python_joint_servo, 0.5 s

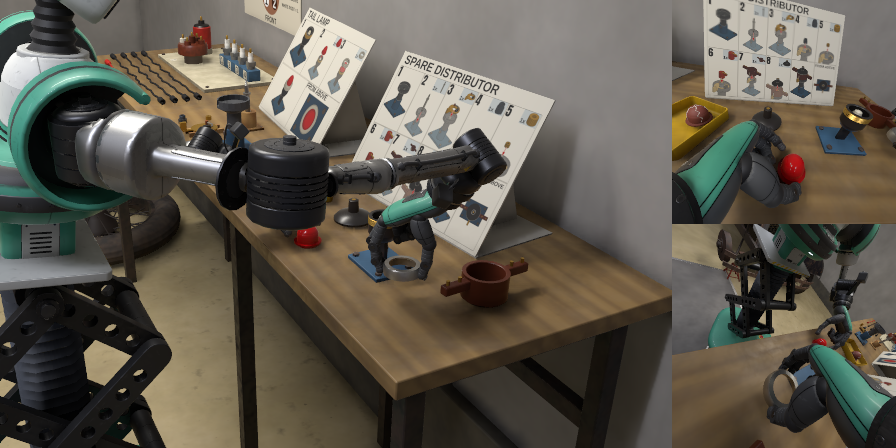R joints 99 59 -98 74 126 -97 -111, 474 -327 60, 1 -1 -100, -59 80 -1, 51, tips 15 13 124, 24 79 125, 6 80 125, -10 43 55, -22 42 51. L joints 35 30 -61 129 2 -71 105, 423 -69 35, 18 -69 -70, -97 -26 0, 34, tips 15 -13 124, 15 -80 125, 6 -44 74, -10 -40 66, -21 -39 60. Torso joints 235. Base. Camera -123 -1239 646, 42 80 -43, 89 -46 1
right.servo_j([1.723, 1.029, -1.711, 1.294, 2.203, -1.691, -1.945])
right.gripper.move(0.051)
right.move_thumb(0.015, 0.013, 0.124)
right.move_index(0.024, 0.079, 0.125)
right.move_middle(0.006, 0.080, 0.125)
right.move_ring(-0.010, 0.043, 0.055)
right.move_little(-0.022, 0.042, 0.051)
left.servo_j([0.611, 0.529, -1.060, 2.255, 0.033, -1.233, 1.841])
left.gripper.move(0.034)
left.move_thumb(0.015, -0.013, 0.124)
left.move_index(0.015, -0.080, 0.125)
left.move_middle(0.006, -0.044, 0.074)
left.move_ring(-0.010, -0.040, 0.066)
left.move_little(-0.021, -0.039, 0.060)
torso.move(0.235)
base.move(0.000, 0.000, 0.000)

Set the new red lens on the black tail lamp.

right.gripper.move(0.036)
right.move_thumb(0.019, 0.052, 0.113)
right.move_index(0.022, 0.059, 0.121)
right.move_middle(0.006, 0.059, 0.119)
left.servo_j([0.607, 0.487, -1.079, 2.197, 0.001, -1.209, 1.845])
left.gripper.move(0.031)
left.move_thumb(0.015, -0.016, 0.124)
left.move_index(0.015, -0.077, 0.125)
left.move_middle(0.006, -0.044, 0.075)
left.move_ring(-0.010, -0.040, 0.067)
